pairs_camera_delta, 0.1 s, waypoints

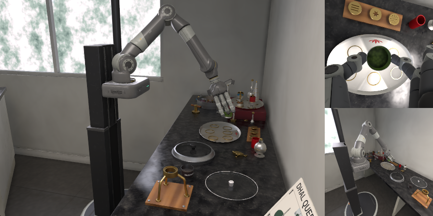R 378 12 1557, 39 92 2, -21 11 -97, 49, tips 0 -38 176, 30 105 172, 0 34 178, -30 101 174. Base. Camera 604, -1 -96 -29

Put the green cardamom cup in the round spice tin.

position x=+7 y=-22 z=+73 rotation rx=+0.0 ry=-4.8 rz=-1.1 grip=-15 thumb thumb_x=+0 thumb_y=+5 thumb_z=-1 index index_x=+0 index_y=+6 index_z=-4 middle middle_x=+0 middle_y=-9 middle_z=-1 ring ring_x=+0 ring_y=+0 ring_z=+0 | base forward=+0 left=+0 turn_left=+0.0
